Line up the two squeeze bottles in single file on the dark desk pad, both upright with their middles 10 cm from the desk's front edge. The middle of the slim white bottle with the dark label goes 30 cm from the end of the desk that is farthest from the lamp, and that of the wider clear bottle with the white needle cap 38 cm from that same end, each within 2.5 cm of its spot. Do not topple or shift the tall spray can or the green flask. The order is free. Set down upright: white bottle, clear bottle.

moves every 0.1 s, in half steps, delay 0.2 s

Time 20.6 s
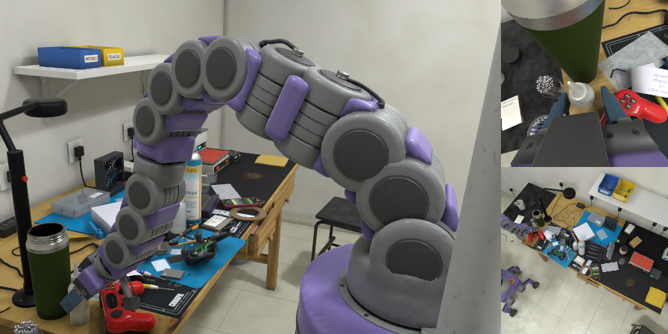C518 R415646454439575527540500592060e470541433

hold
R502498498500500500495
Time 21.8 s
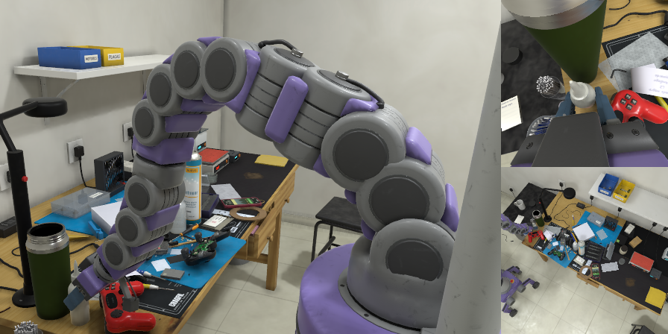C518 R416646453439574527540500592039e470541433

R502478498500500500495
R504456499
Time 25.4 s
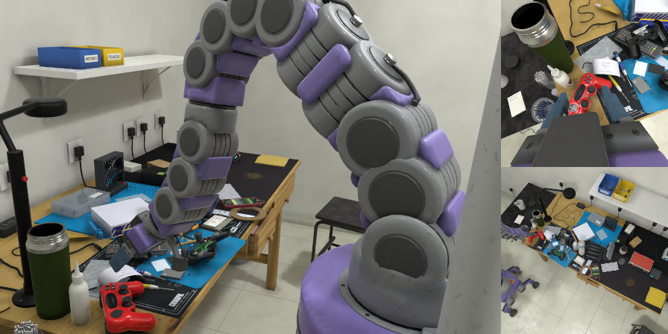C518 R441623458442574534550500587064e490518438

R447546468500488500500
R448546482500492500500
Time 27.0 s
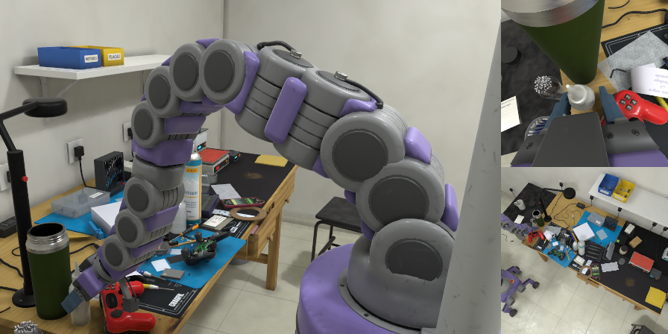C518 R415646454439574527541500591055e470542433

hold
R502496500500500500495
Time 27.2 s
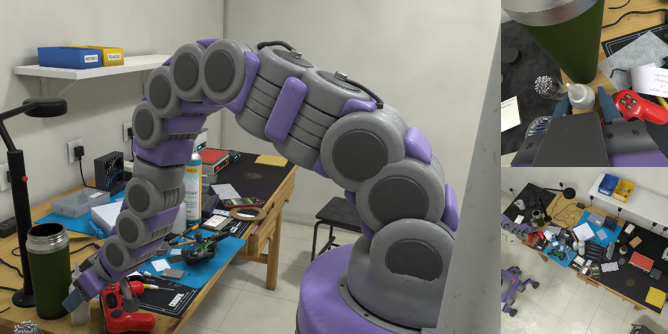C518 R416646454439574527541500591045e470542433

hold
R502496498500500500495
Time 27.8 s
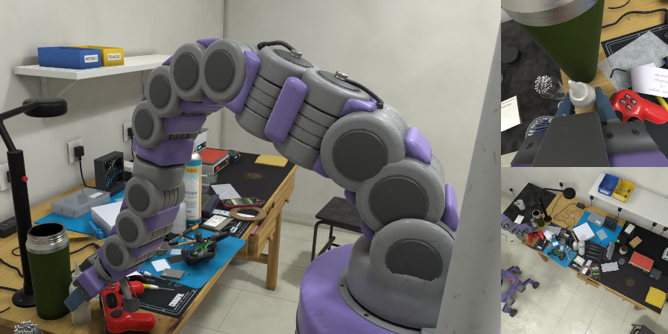C518 R416646454439574527540500591040e470542433

R504466499
R506448499
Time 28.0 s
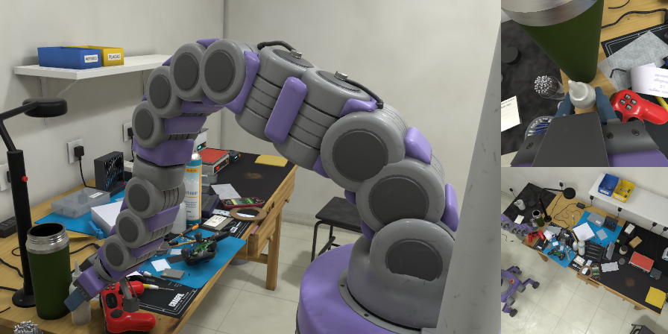C518 R416646454439574527541500591040e470541433

R511434498
R526430503500502500500
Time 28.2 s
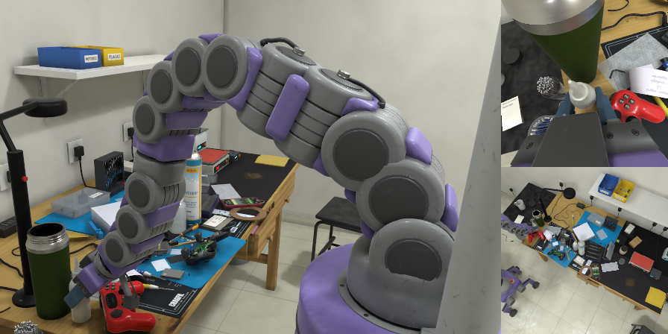C518 R416642454439574527541500591040e472536433

R547436509500506500500
R566448516500510500500
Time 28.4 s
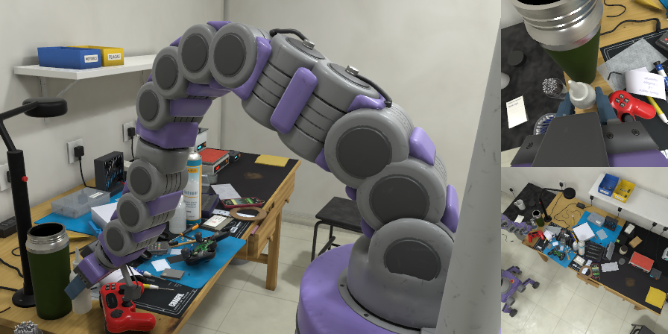C518 R418634454439574528541500591040e475528433

R581462521500512500500
R587472522500512500500
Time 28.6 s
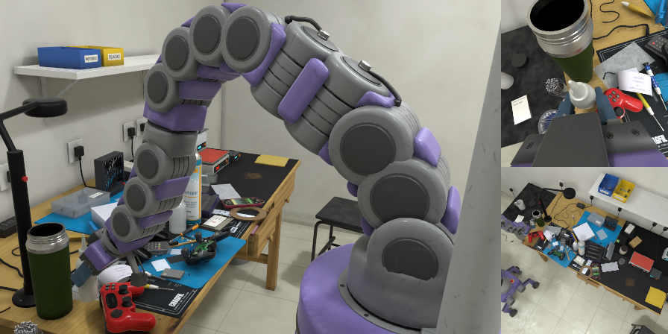C518 R422630454440574529543499590040e477525434

R581476523500510500500
R566484518498508500500
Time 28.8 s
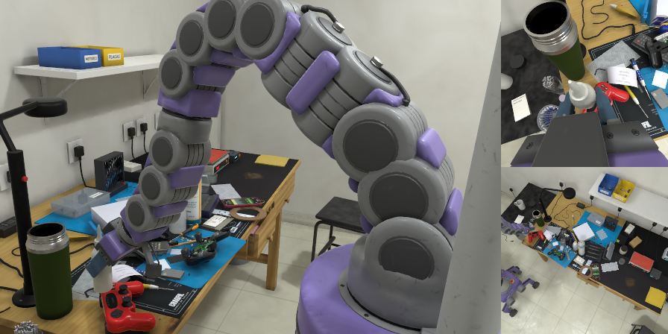C518 R431625456441574532547500588040e483520435

R546486513500506500500
R525490507500504500500
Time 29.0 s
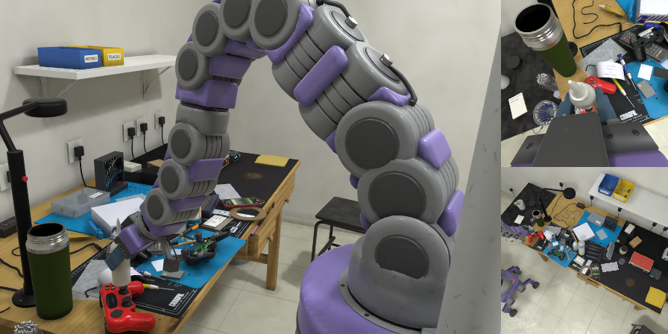C518 R442623459442574534551500586040e492517439

R509494504
hold
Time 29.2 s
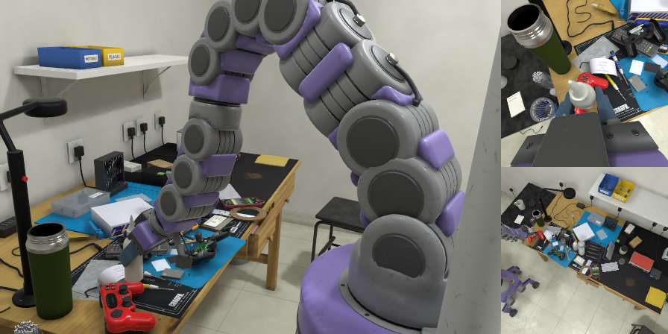C518 R446621460443574535552500585040e494516440

hold
hold
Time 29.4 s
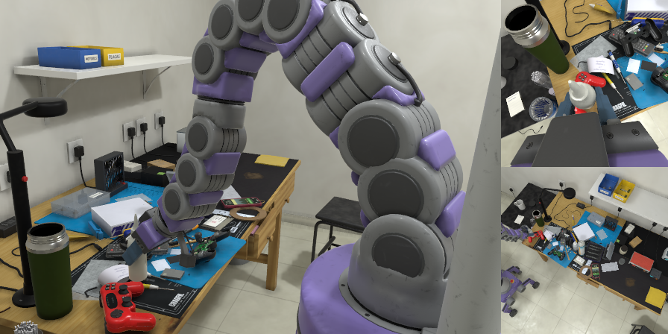C518 R446621460443575535553500585040e494516440

B500498500
B501494500
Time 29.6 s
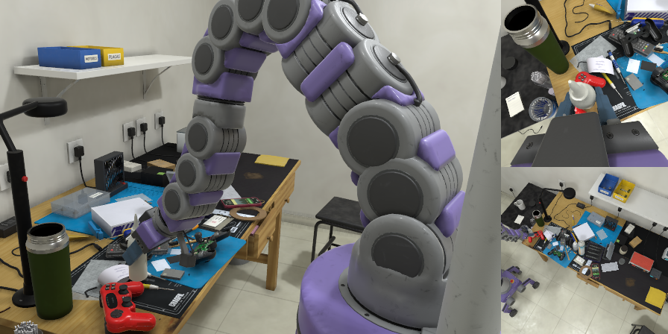C518 R446621460443575535553500585040e494516440

B502487500
B502480500
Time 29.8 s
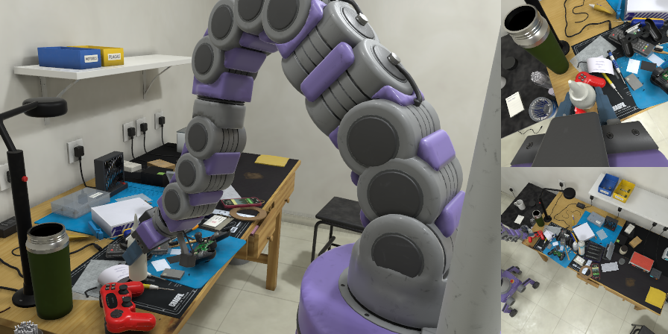C518 R446621460443575535553500585040e494516441

B503473500
B504467500
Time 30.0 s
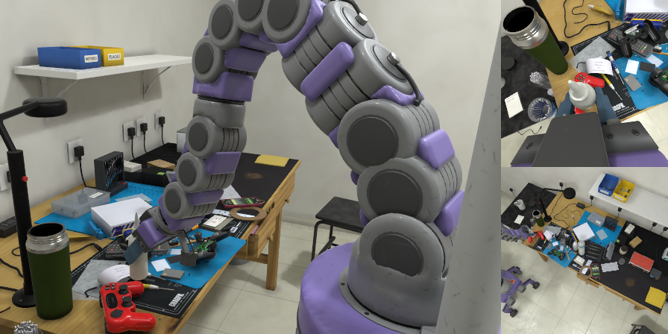C518 R447621462443574535553500585040e495516443

B504462500
B505457500
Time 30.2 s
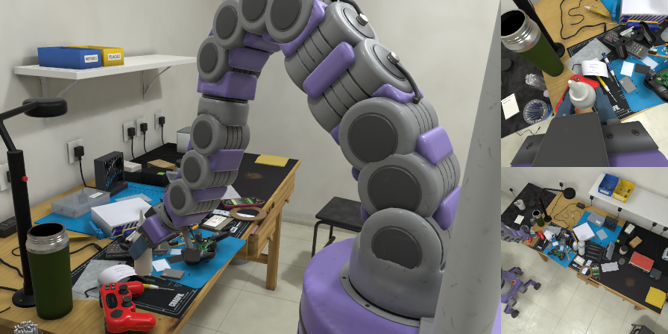C518 R449621470443574535553500585040e498516453

B506452501
B506447501
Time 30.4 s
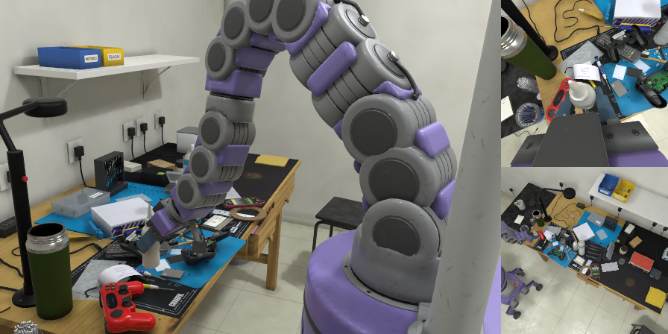C518 R451621476443575535553500585040e500516457

B507442500
B507439500
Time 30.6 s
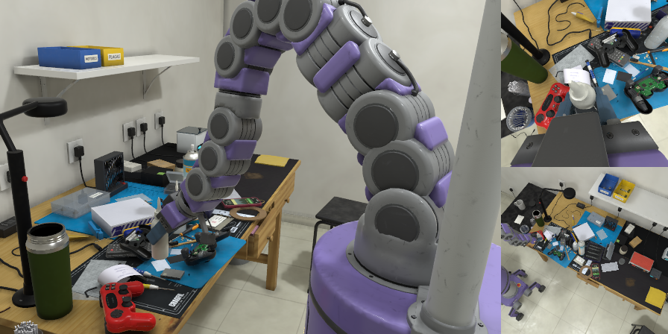C518 R454621486443574535553500585040e503516467

B507436500
B508433500
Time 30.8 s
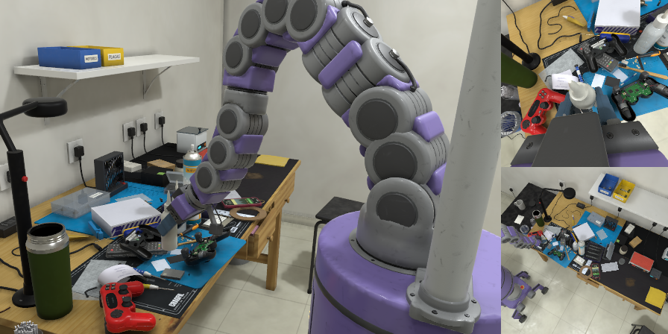C518 R459621501443574535553500585040e509516485

B508430500
B508429500
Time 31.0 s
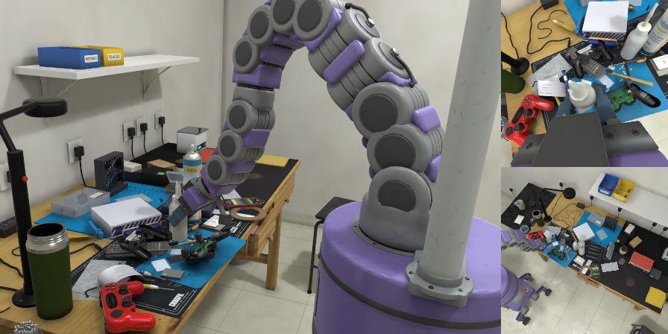C518 R464621515443574535553500585040e513516499

B509429500
B509429500
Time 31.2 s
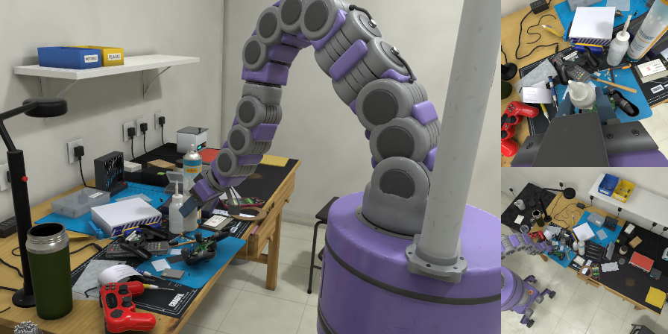C518 R467621526443575535553500585040e516516507

B508428501
B508429501
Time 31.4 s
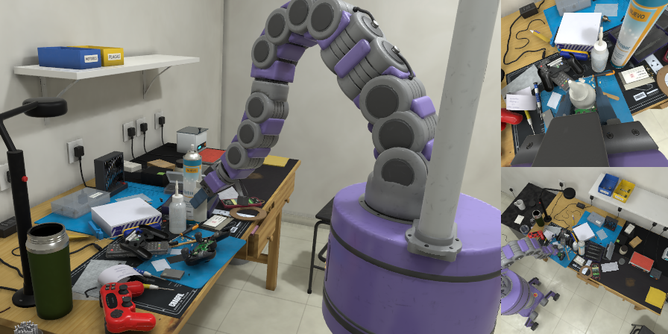C518 R474621545443574535553500585040e523516529

B508431500
B508434500
